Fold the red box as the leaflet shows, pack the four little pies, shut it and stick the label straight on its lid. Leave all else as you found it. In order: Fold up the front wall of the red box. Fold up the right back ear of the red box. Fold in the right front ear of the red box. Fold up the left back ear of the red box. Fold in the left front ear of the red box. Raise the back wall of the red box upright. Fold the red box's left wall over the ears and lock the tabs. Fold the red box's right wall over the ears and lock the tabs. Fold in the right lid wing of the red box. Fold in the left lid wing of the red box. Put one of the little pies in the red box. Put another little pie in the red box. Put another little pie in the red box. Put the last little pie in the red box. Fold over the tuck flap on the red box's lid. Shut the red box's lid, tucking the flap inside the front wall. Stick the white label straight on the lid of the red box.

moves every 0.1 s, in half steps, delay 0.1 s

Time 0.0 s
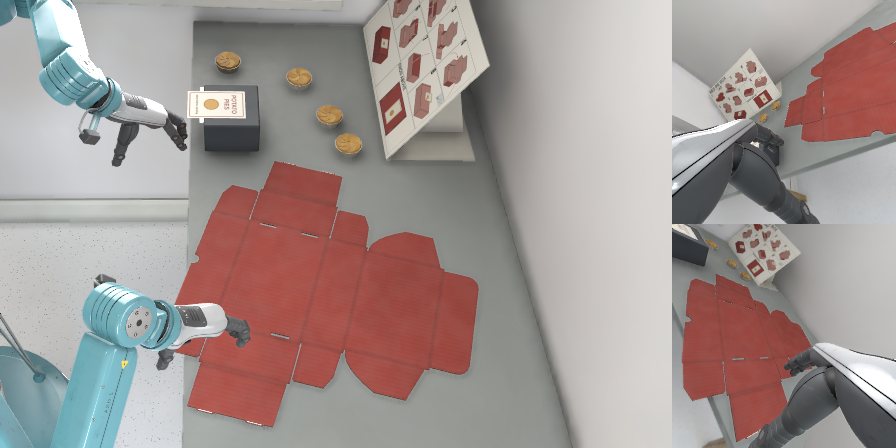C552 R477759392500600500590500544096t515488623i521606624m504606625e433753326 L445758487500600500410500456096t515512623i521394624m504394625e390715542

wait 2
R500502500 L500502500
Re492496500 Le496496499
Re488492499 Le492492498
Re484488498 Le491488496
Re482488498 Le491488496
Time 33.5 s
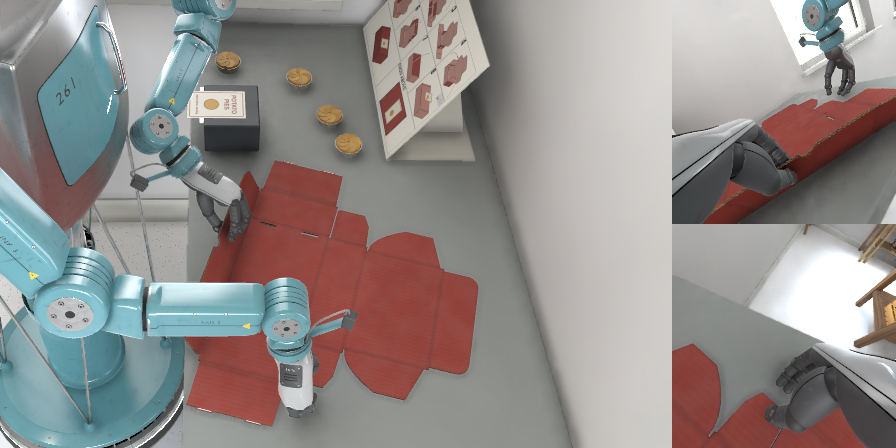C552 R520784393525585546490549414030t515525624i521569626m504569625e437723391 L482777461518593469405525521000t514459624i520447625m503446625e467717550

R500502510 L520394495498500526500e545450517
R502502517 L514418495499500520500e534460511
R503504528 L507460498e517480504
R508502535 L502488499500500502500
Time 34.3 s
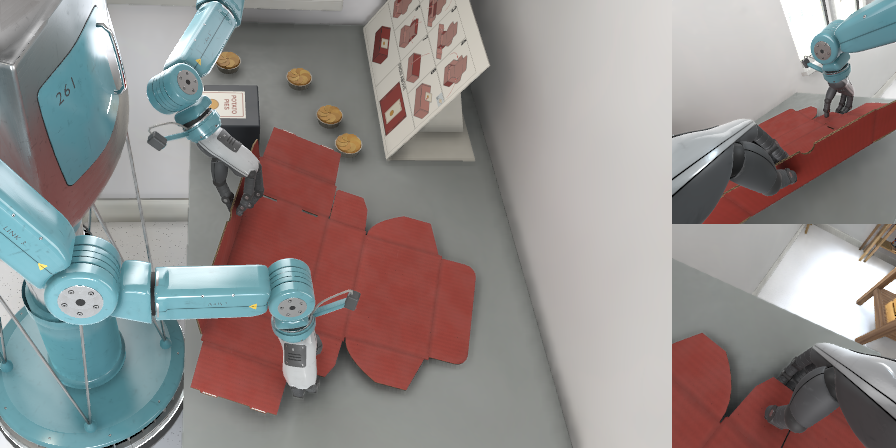C552 R522785402525585546490549414030t515525624i521570626m504569625e439722397 L485762460506595468403513520000t515459624i520447625m503447625e471712552

L477604502502500474500e456550477
R501486506 L487582501503500486500e472532479
R503460519499500498500i500499499 L502546500505500512500
R507444537499498496500 L517518498507500531500
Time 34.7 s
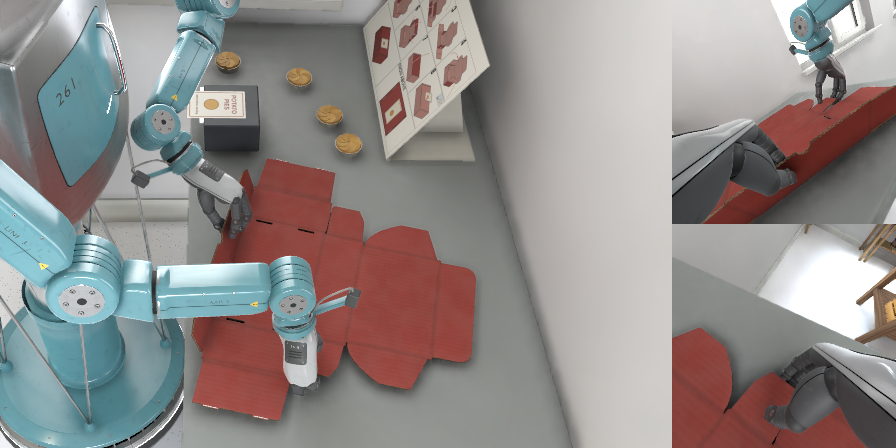C552 R522783403526585546490549414030t515525624i521570626m504569625e439723397 L482780460517594469405524521000t514459624i517447625m503447625e466718548

R510448552499498496500 L522514501509498537500
R514464561 L518516500507498531500
R516480568500500498500e518492529 L510518502504500517500
R517500572499500496500e519488521
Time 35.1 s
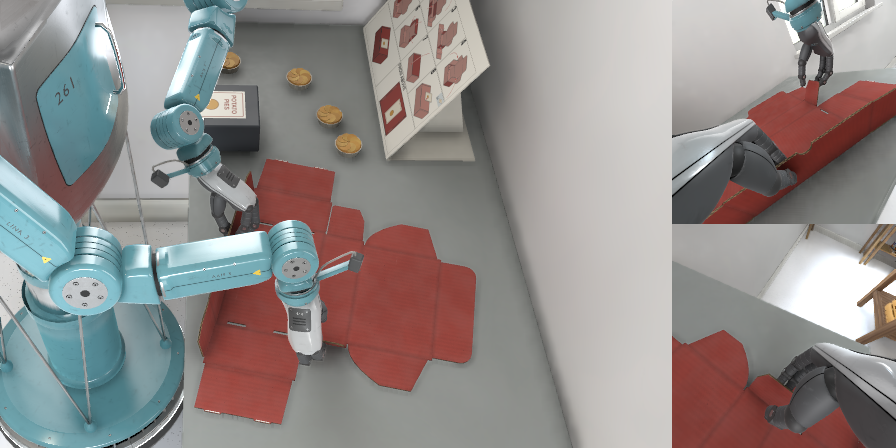C552 R524774414528585545492549413030t515525624i521570625m504570625e441722402 L485780459498596473402504521000t514460624i517448625m503448624e471714548

R515520572499500496500e520486517
R514540561499500496500e521484515
R511556548e521482514
R507548531500500498500e516486510
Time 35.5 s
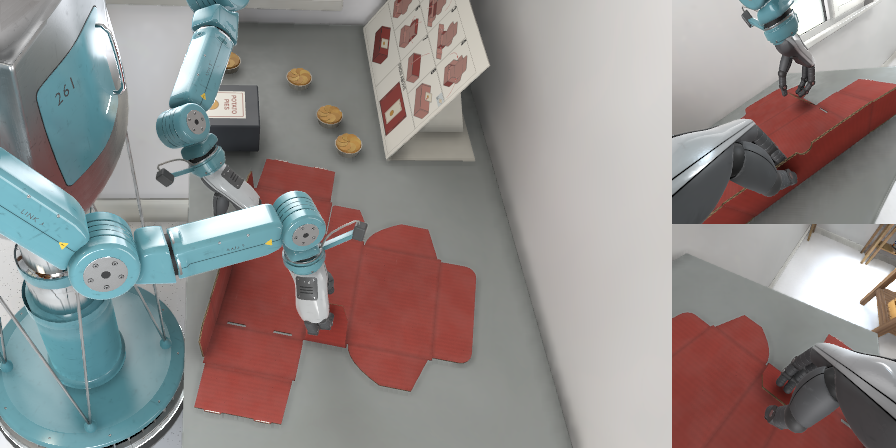C552 R527779428530584544493548413030t515525624i521569625m504570625e446719406 L485780459497596473402503522000t514460624i517448625m503448624e471714548

R503526513
R484496506502500500500
R452470511503500503500m501500500e465526465
R426454500504500507500
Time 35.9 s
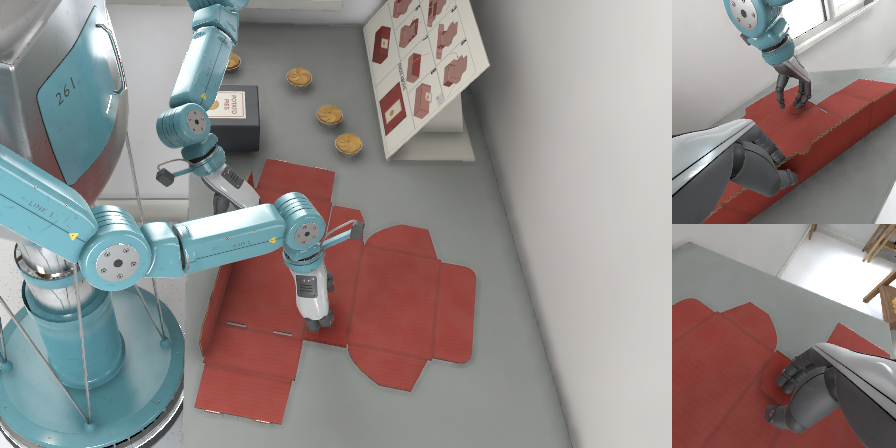C552 R525782431531584545493549413030t515525624i521569625m504569625e444720404 L485780459497596473402503522000t514460624i517448625m503448624e471714548

R420448482506500510500
R425446463506500510500i500500501e451520430
R428446451504498509500m499500500e460506420
R427446447504498509500e459502424
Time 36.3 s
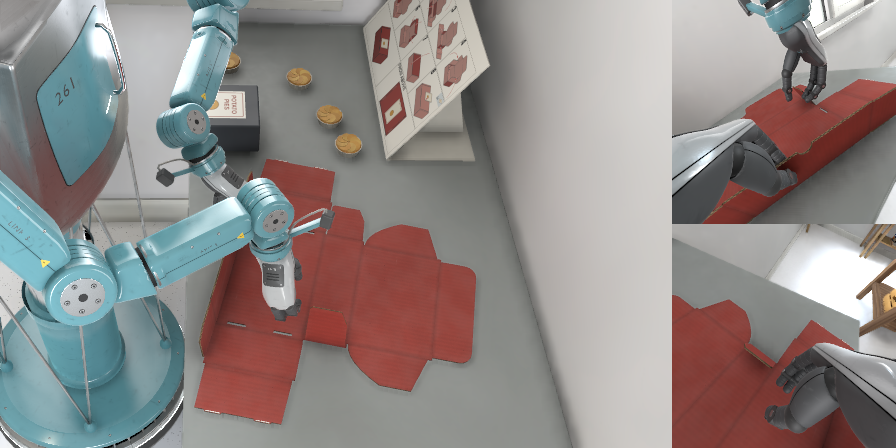C552 R509771427527584547490551415030t515525624i521569625m505569625e433725390 L485780459497596473402503522000t514460624i517448625m503448624e471714548

R429448445506500510500e454500435
R427452445506500510500
R425456446506498510500
R417468453504498509500
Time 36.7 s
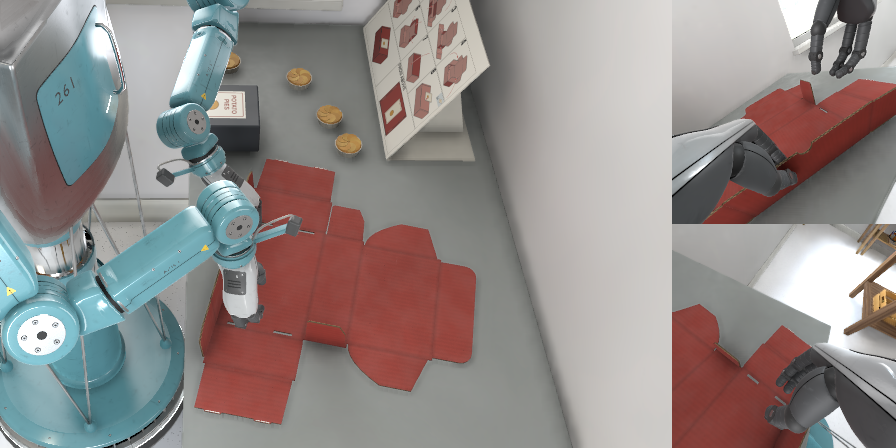C552 R493760417522583551488554417030t515525624i521569626m504569625e423725378 L485780459497596473402503522000t514460624i517448625m503448624e471714548

R412484466504500509500e441490438
R411512484504500509500e439490446
R419542505506498510500
R442570519506498510500
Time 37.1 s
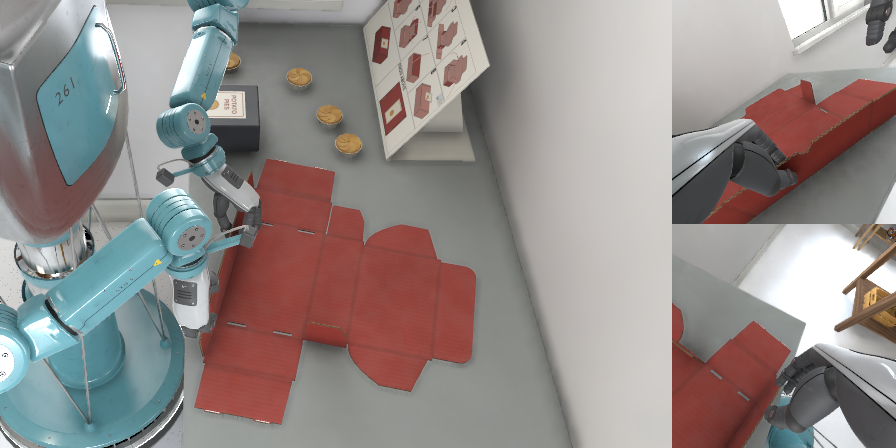C552 R477758411518583553485555418030t515525624i521569626m504569625e413724369 L485780459497596473402503522000t514460624i517448625m503448624e471714548

R470588519504500509500
R506574510504500507500
R540534489
R564502483
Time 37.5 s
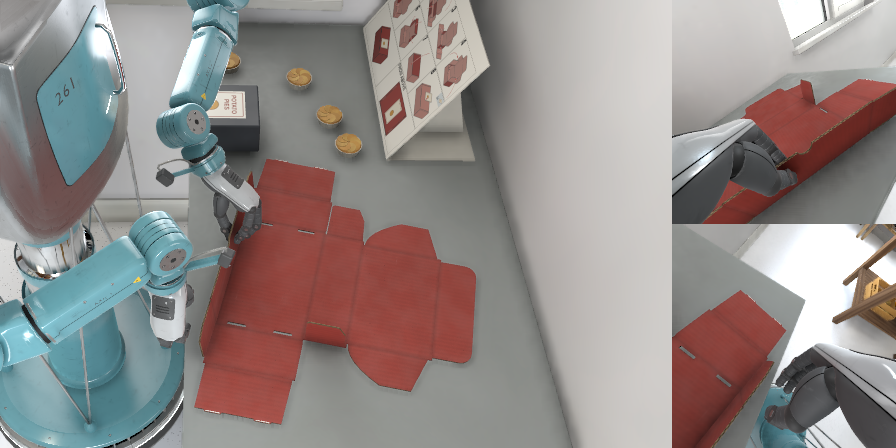C552 R470774414512582556482557420030t515525624i521569626m504569625e408726371 L485780459497596473402503522000t514460624i517448625m503448624e471714548

R574492493
R571492513e562494524
R565492530i500500499
R554494546
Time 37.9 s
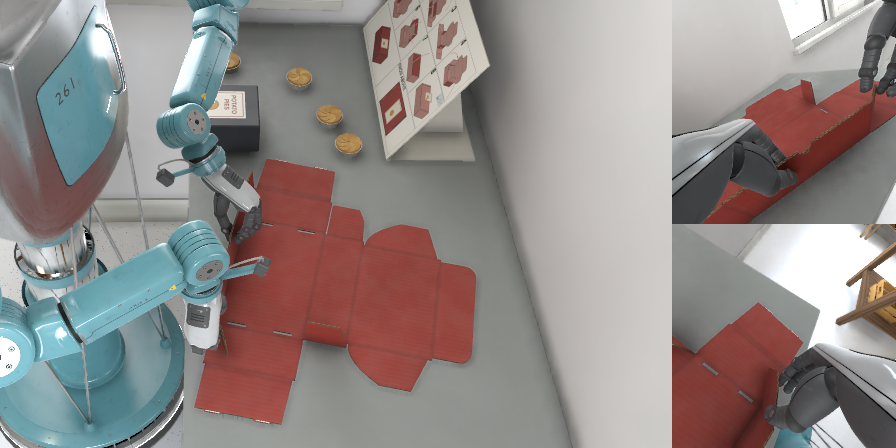C552 R484773414512582556482558420030t515525624i521570626m504569625e420725376 L485780459497596473402503522000t514460624i517448625m503448624e471714548

R541496560
R524500568i501499500
R507502572
R487504571
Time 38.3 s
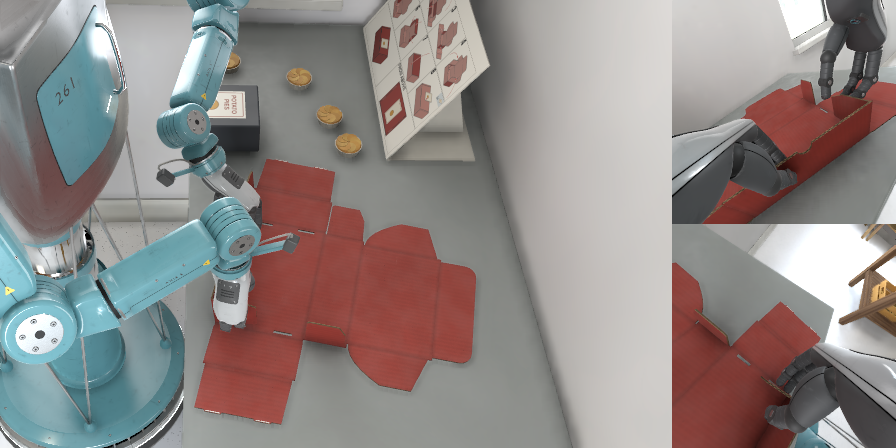C552 R491772427512582556482557420030t515525624i521569625m504570625e427726386 L485780459497596473402503522000t514460624i517448625m503448624e471714548

R470506565
R470506548i499500500
R484504523
R503490495500500500500m500499500e506496491 Lt504473488
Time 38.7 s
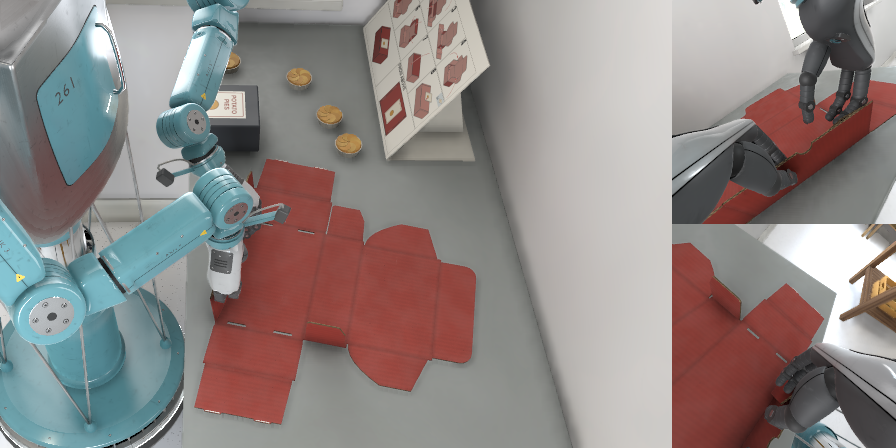C552 R486773438512582556483557420030t515525624i521569625m504570625e426729392 L484780459497596473402503522000t514461624i517449624m503449623e471714548

R523466473e521486481
R529440464m500499500e528482480
R523422473e530482487
R512434484e525486492
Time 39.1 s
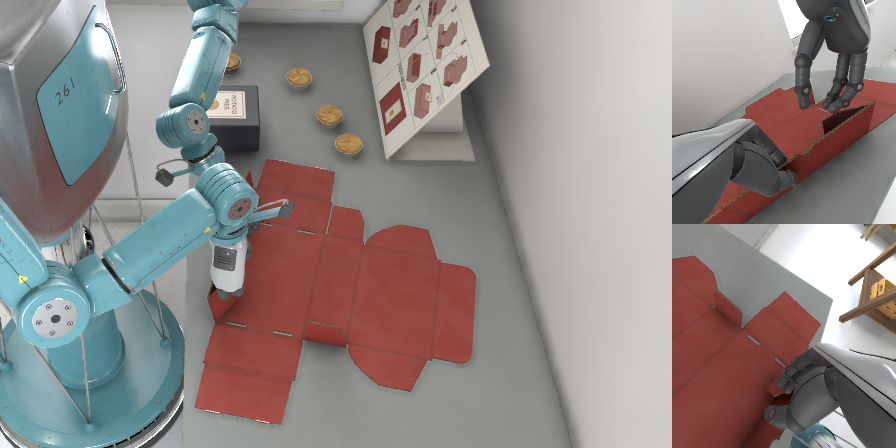C552 R490764434512582556483557420030t515525624i521569625m504569625e430726388 L485780459497596473402503522000t515461624i517450624m503449623e471714548

R505466495m500501500
R502492499
hold
hold
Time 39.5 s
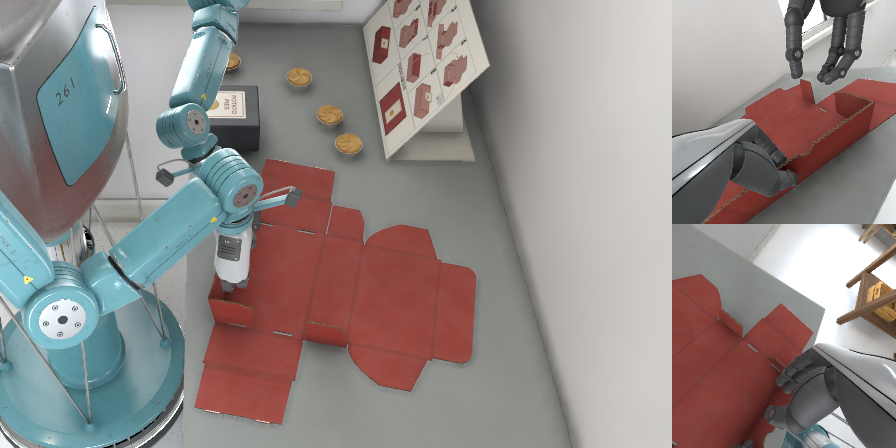C552 R491757433512582556483557420030t515525624i521569625m504570625e432725388 L485780459497596473402503522000t515461624i517450624m503449623e471714548

hold
hold
R504502499
hold
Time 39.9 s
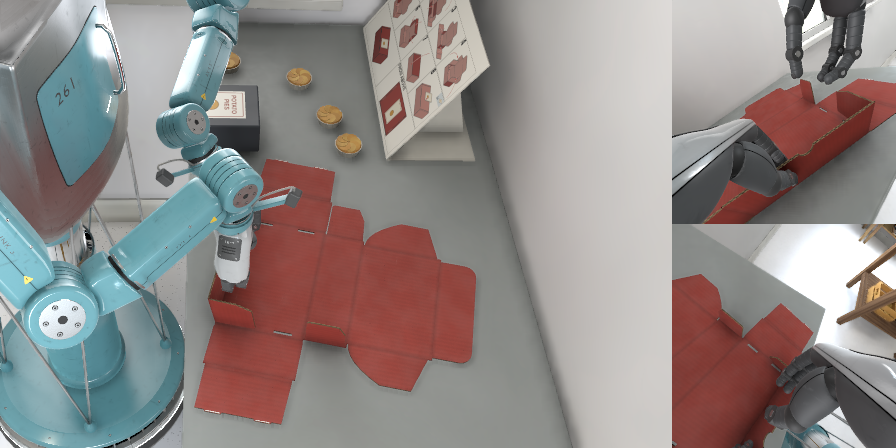C552 R491758433512582556483557420030t515525624i521569625m504570625e432725388 L485780459497596473402503522000t515461624i517450624m503449623e471714548

hold
R502502500
hold
hold
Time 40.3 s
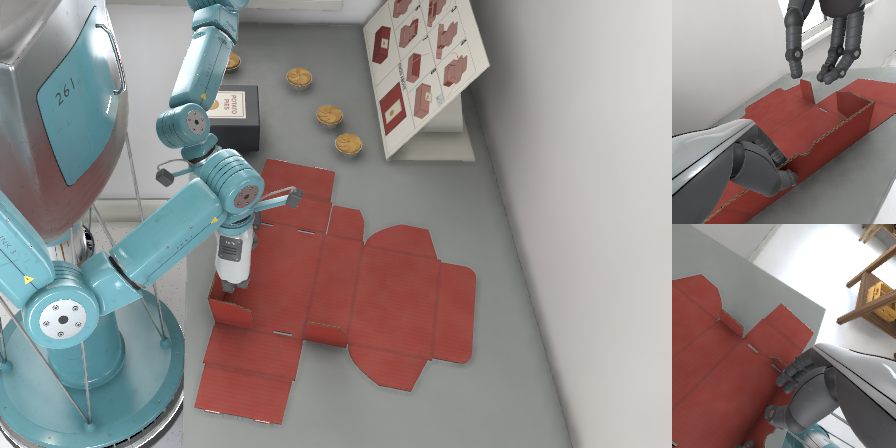C552 R491758433512582556483557420030t515525624i521569625m504570625e432725388 L485780459497596473402503522000t515461624i517450624m503449623e471714548

R484502496495488495500 L497512503t502486495i502508497m501503499
R467504494490478489500 L491508504t499500500i500501500m500501500
R462504497489470485500 L486504505t500501500i499499500m500499500
R467504498488468483500 L487500503t500501500i499498500m499498500
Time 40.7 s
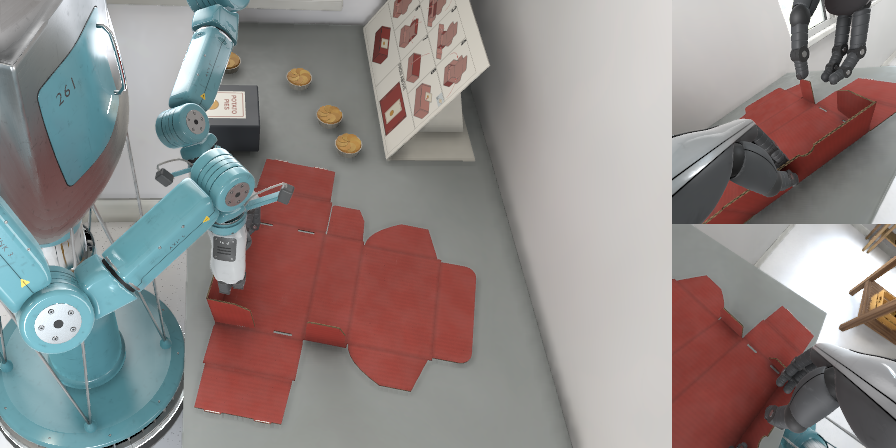C552 R488758432511583554491555417030t515525624i521569625m504570625e430725385 L484780460496596473402502522000t515463625i518449624m504449623e471715548

R473506502488466483500 L489496503i499498500m500497500
R474508506487466485500 L489492503t500501500i500498500m500497500e504496499
R477510509487466485500 Lt500507499i500489500m500491500e504494499
R481512512488466483500 L498490501t501514499i502483500m500489501
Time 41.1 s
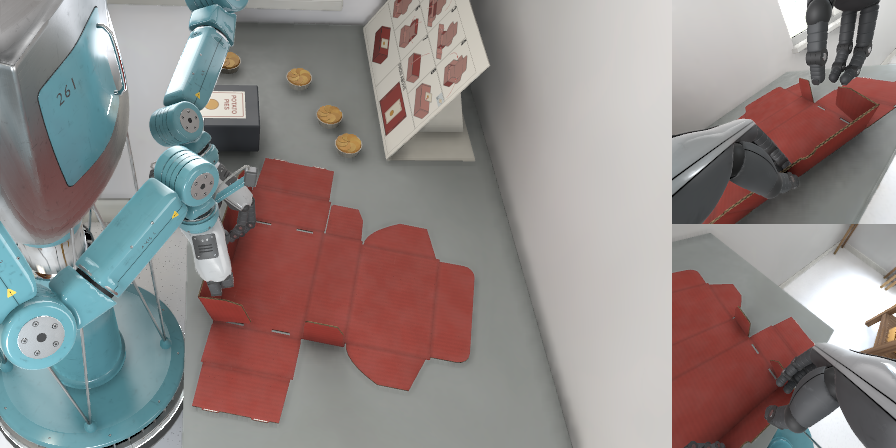C552 R481760432509587548521546414030t515525624i521569625m504570625e424725378 L481779460496596474402502521005t514465625i516446625m503445624e470714549

R484514515486466482500 L491456510500498502500t501510499i502486500m500488501
R485514517486466482500 L486418521500494502500t500505500i503493500m501492501
R488512516488466483500 L496412549499484506500i503499501e507468545
R490512516488466483500 L513432571498476510500e501460562
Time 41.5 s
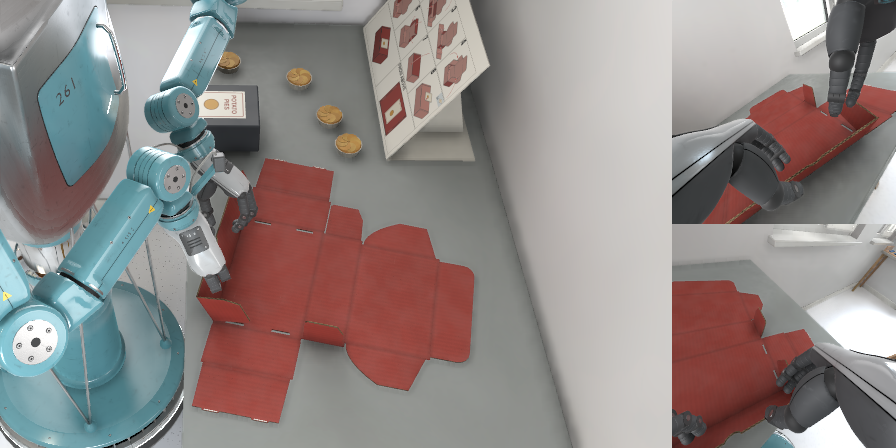C552 R478762435509591541548532418030t515525624i521569625m504570625e422724375 L479768464496596473402501518030t515476624i519430625m504432625e471711554

R492514517487466485500 L534460589495470511500e492454576
R492514517487466485500 L549484592495468511500e483452578
R490512514488466483500 L568502585495466511500e484456564
R490510514488466483500 L582512568495464513500e491464543
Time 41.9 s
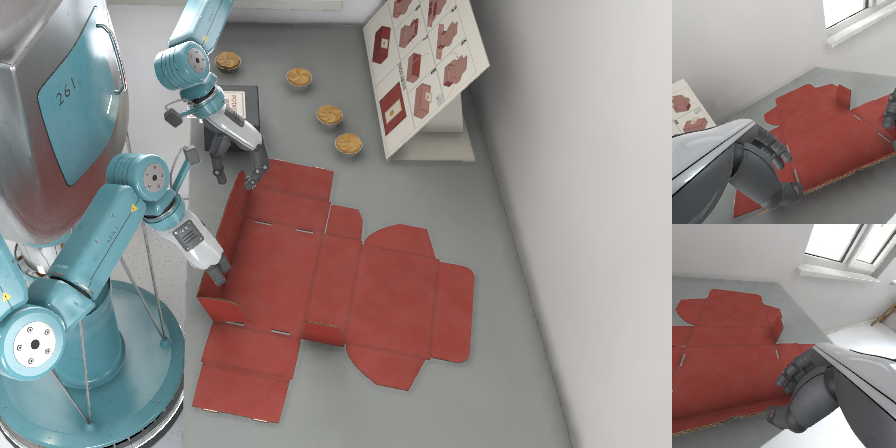C552 R476765438511593535570518431030t515525624i521569625m504570625e422723372 L487761481495595469400493497030t515476624i521431626m504431625e469701570

R493512513488468483500 L595520550495464513500e504478517
R495510513488468483500e503490486 L599524535493462513500e513488497
R493512511488466483500e504488484 L596526522493462513500
R491510510488466483500 L592526512495462513500
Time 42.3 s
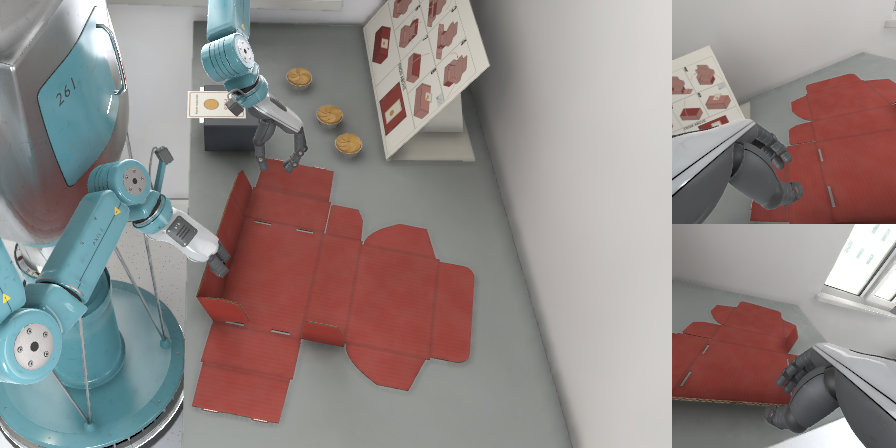C552 R475767440514594530584504446030t515525624i521569625m504570625e422722370 L504765490494593464405484474030t515476624i521431626m504431625e470698571

R491510510488466483500 L584528508495462513500
R493508511485466484500 L575526506495466511500
R493508511485466484500 L544518505496478507500
R496508509489468485500
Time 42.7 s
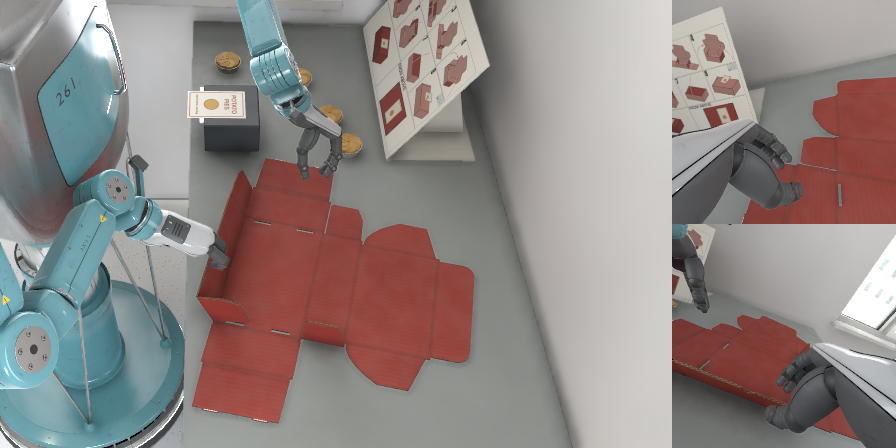C552 R473769443520595524595487472030t515525624i521569625m504570625e422719367 L523770492495591458418473450030t515476624i521431626m504431625e474700563

R497504505494480490500
L500500500
hold
R500502500500500500500 L500500500
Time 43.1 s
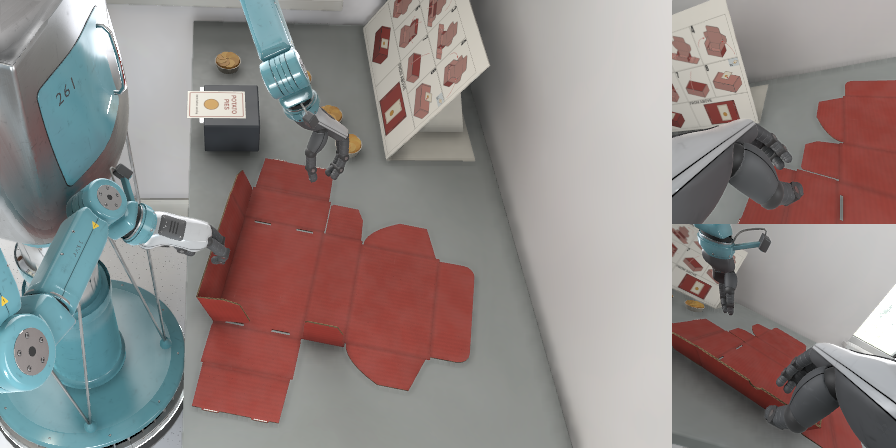C552 R472770444523595523597481484030t515525624i521569625m504570625e422718366 L524771492496591458419472448030t515476624i521431626m504431625e474700563

hold
hold
hold
Re506496499
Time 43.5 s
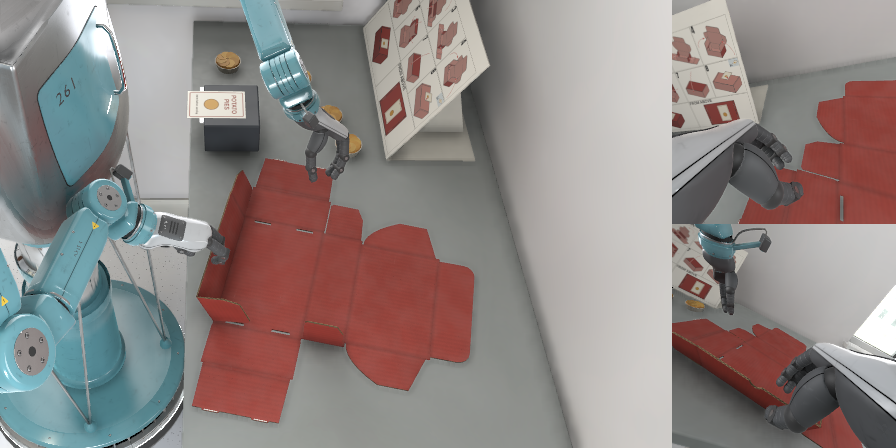C552 R472770444523595523597481484030t515525624i521569625m504570625e421718366 L524771492496591458419472449030t515476624i521431626m504431625e474700563

R500498500
hold
hold
hold
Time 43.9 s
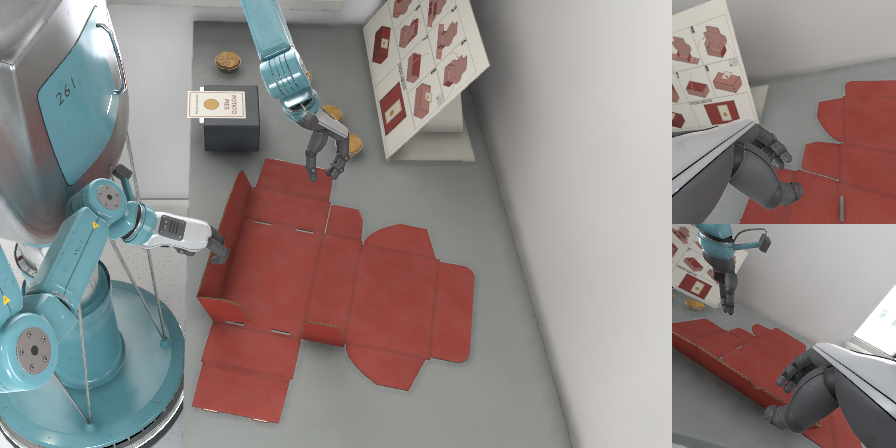C552 R472770444523595522597481484030t515525624i521569625m504570625e422718366 L524771492496591458419472449030t515476624i521431626m504431625e474700563

R508520500499500494500t500504500i500496500m500495500 L520514503497486505500
R515540499499500489500 L540528504495470511500
R517550498499500489500t500504500i500496500m500495500 L545538503495462513500
R519546498499502489500t500504500i500496500m500495500 L539538499495462513500
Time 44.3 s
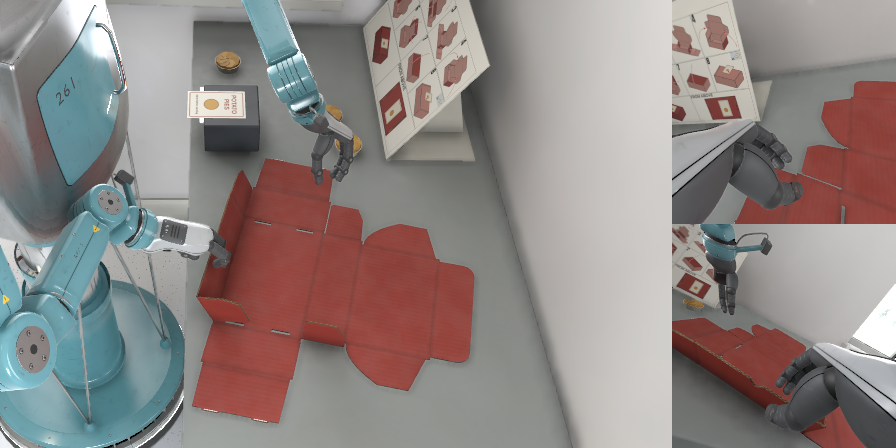C552 R475775444527594522596476484023t515528624i521566625m504565625e421720368 L529775493497589455428467439030t515476624i521431626m504431625e476703558

R510528500498500491500t500504500i500496500m500495500 L529536499493462513500
R504510501i500495500m500495500 L521532499493462513500e512512460
R500500498500500500500t500504500i500495500m500495500 L517526498495462513500
R500500498t500504500i500495500m500495500 L515520498495464513500
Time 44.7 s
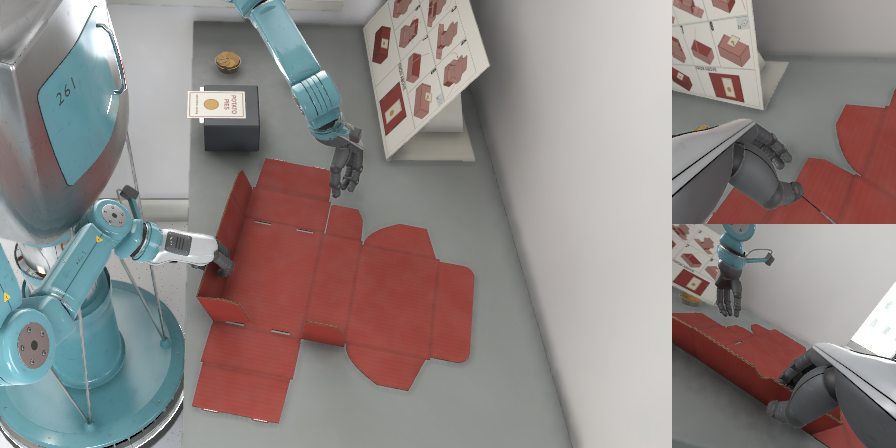C552 R477780443532593521595471484013t515532624i521561625m504559626e420721369 L535782492501587451451458424030t515476624i521431626m504431625e478706549

Rt500504500i500495500m500494500 L513512499495464513500
Rt500504500i500495500m500494500 L510508500495466513500
Rt500504500i500495500m500495499 L506502499496478507500
Rt500504500i500495500m500499499
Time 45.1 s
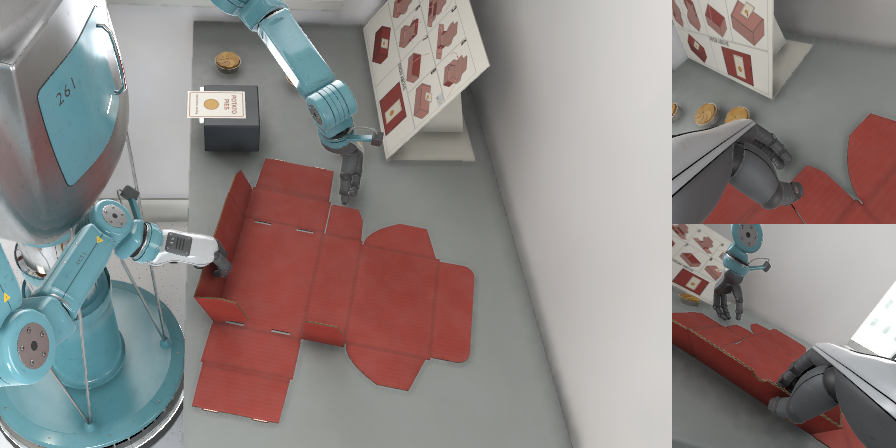C552 R477780443531593521595472484003t515536624i521555626m504553626e420721369 L538784492506585448475451417030t515476624i521431626m504431625e479707544

Rt501509497i500495498m500496498 L500500502500498500500
Rt502518492i499489494m501493496
Rt503526488i499485492m501489495
Rt503524489
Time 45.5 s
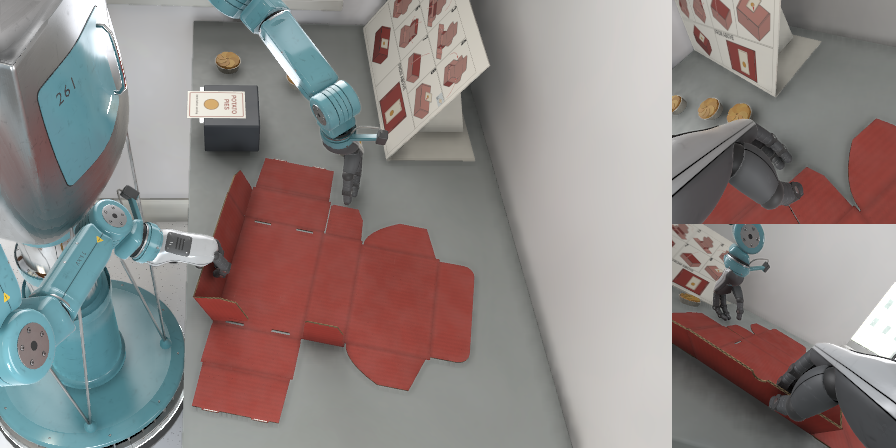C552 R477780443531593521595472484000t516539624i521551625m504553625e420721369 L538784492507585448477451416030t515476624i521431626m504431625e479707544

hold
R504478499503502505500t502524489e515490491 L501500494
R515438498507504512500e526474480 L507502487
R522408493510504519500e532464471 L511504480
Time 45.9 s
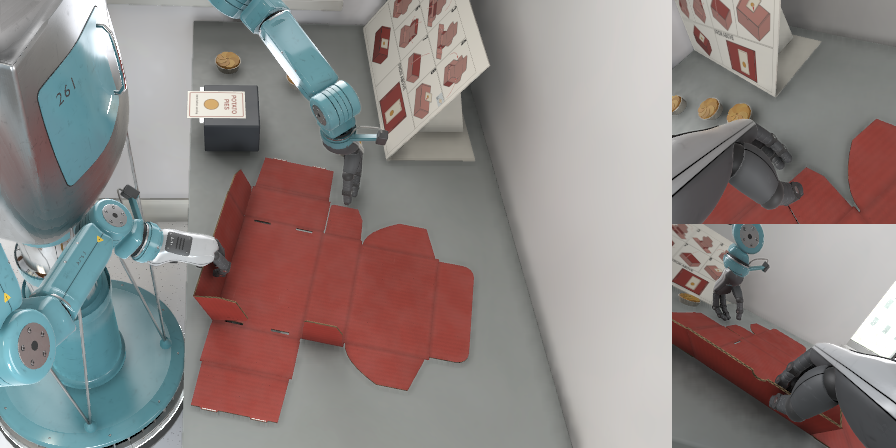C552 R477777443529593522595474483000t516539624i524551624m505552625e423719367 L538784491507585448477451416030t515476624i521431626m504431625e479707542

R525396492511506521500e536460472 L512504478
R518418494508504516500e531468481 L506504475
R511458499 L502502467
L495502464
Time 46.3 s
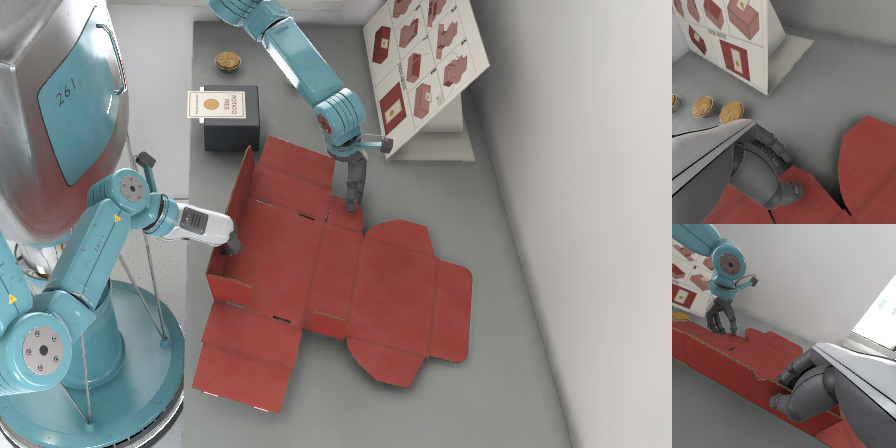C552 R481759442519594527597487479000t516539624i524551624m505552625e429713363 L540785486506585448477451416030t515476624i521431626m504431625e480708536

L491502463
R496522501499502496500 L493502469t501499500
R489562503495502486500 L496502484i500501499
R482594506491500479500e466540529
